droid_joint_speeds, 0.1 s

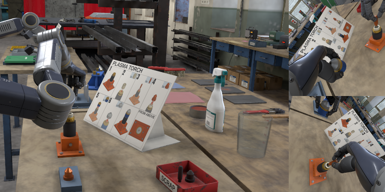R joints 9 77 -63 80 52 -78 28, 568 59 197, 4 2 -100, 83 56 4, 5, tips 16 37 125, 24 56 125, 6 58 126, -10 43 56, -22 42 50. L joints 47 88 -70 59 96 -74 -31, 632 291 219, 1 0 -100, -76 65 -1, 35, tips 15 -20 124, 24 -70 125, 6 -69 126, -11 -43 56, -22 -42 51. Torso joints 614. Base. Camera 26 -1096 527, 58 78 -25, 81 -59 4

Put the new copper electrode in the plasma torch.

[0.06, -0.09, -0.03, 0.11, -0.08, 0.06, 0.04, 1.00, 0.000, 0.000, 0.000, 0.000, 0.000, 0.000, 0.000, 0.000, 0.000, 0.000, 0.000, 0.000, 0.000, 0.000, 0.000, 0.00, 0.00, 0.00, 0.01, 0.00, 0.00, 0.01, 0.79, 0.000, 0.000, 0.000, 0.000, 0.000, 0.000, 0.000, 0.000, 0.000, 0.000, 0.000, 0.000, 0.000, 0.000, 0.000, -0.001, 0.000, 0.000, 0.00]
